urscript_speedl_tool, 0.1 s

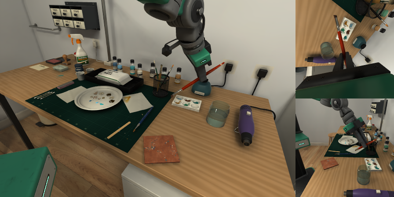R 210 223 520, 46 81 36, -24 -28 93, 11. Camera 405, 1 53 85, 100 -2 0

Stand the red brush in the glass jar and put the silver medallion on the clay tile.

speedl(in_tool([-0.230, -0.083, 0.033, -0.07, -0.52, -0.79]), a=5)
rq_move(255)
